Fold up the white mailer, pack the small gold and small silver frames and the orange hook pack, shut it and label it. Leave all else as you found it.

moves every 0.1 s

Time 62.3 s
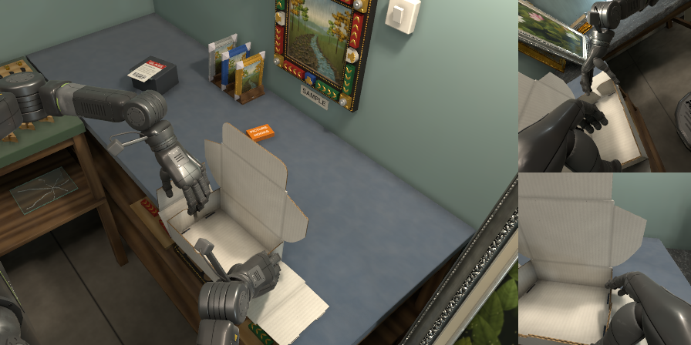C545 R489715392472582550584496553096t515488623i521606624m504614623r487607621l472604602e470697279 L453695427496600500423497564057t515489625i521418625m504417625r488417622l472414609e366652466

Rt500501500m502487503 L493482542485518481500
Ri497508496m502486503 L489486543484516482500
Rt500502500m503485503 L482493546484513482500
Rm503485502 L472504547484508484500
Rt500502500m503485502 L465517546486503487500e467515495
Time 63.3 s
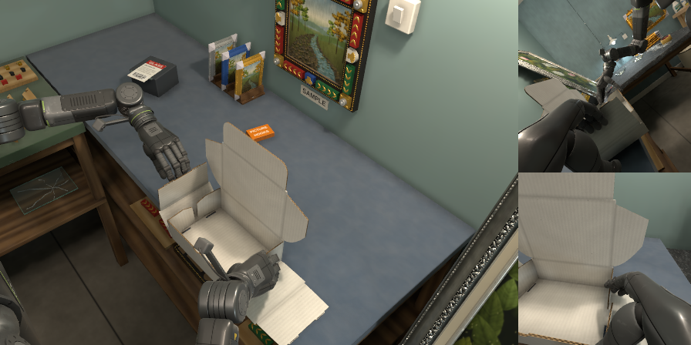C545 R489715392472582550584496554096t516490623i523605624m503606625r487607621l472604602e470697279 L442705452528589463446547570057t515489625i521418625m504417625r488417622l472414609e346667463

Ri494509496 L530499464502500502500e518502500
L528495466505500503500e518497501
Rt500501500i493509496 L525497469507500504500e520495502
Rm505489502 L524499471507500505500e522495501
Ri492508496 L522503473508500506500
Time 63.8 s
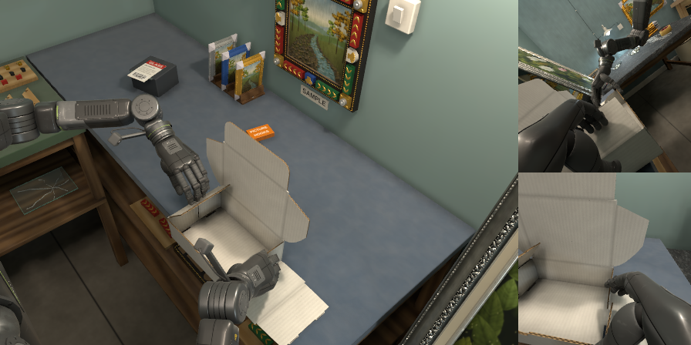C545 R489715392472582550584496554096t516491623i523606624m503606626r487607621l472604602e470697279 L454704437523593471443537574057t515489625i521418625m504418625r488417622l472414609e355667463

Rt500501500 L519513478509500507500
Rm505489501 L514523484510500507500m500499500
Ri491508496 L508531490510500508500m500498500
Rt499501500 L503529495509500507500
L501519498
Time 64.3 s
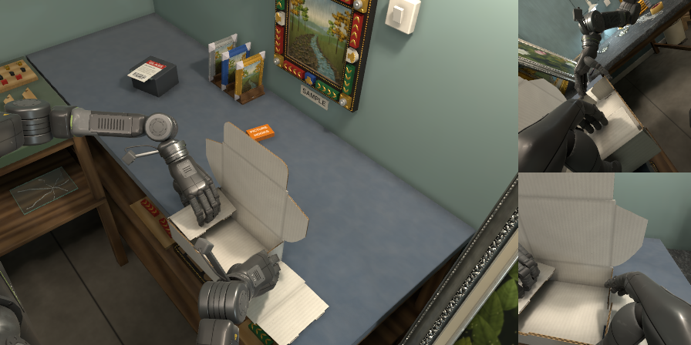C545 R489715392472582550584496554096t516491623i523606624m503606625r487607621l472604602e470697279 L459715432511598485440518578059t515491624i521418625m504417625r488417622l472414609e365667462

Ri490508495m506490501 Lm500499501
Rt500502500 Lt500498500
Rt500502501
Lt500497500
Ri489508495m507491502
hold
